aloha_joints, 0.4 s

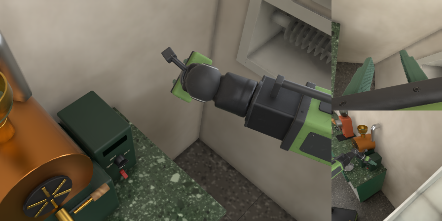R joints -65 54 -42 -64 9, 482 553 1300, 73 13 -67, 64 -46 61, 50. Torso joints 971. Camera -141 583 1960, 60 2 -80, 2 -100 0
[-1.130, 0.054, -0.735, -1.125, 0.158, 0.45, 0.971]

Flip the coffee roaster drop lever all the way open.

[-1.333, 0.028, -0.935, -1.068, 0.087, 0.45, 0.971]
